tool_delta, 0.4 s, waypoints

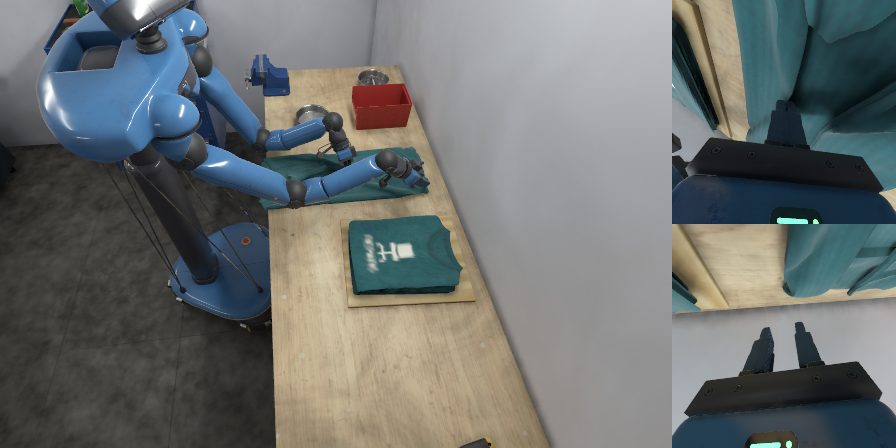R 339 1000 920, 69 67 28, -37 0 93, 32. L 91 1079 997, 35 83 -43, -11 50 86, 2. Base. Camera 1991, 2 81 58, 100 -3 0

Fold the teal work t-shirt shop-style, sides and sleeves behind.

R500500500500500500500 L499493496501500500520 B500500500
